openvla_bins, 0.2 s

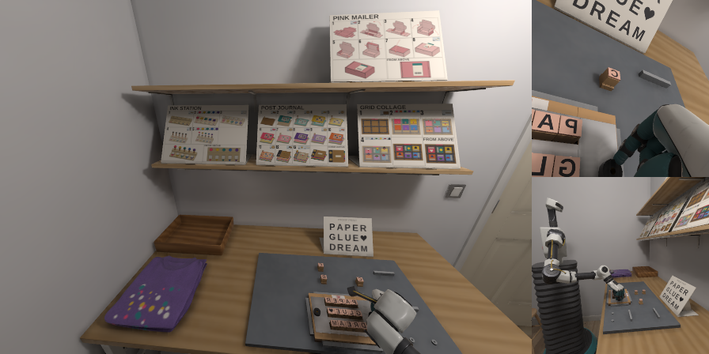R 387 496 636, 1 92 38, 52 -33 79, 9, tips 14 30 124, 15 64 125, 7 45 63, -10 42 56, -22 42 51. Base. Camera 757, 0 -93 -37

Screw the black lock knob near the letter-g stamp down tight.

128 128 128 128 205 160 0 128 128 128 128 128 128 128 128 128 128 128 128 128 128 128 128 128 128
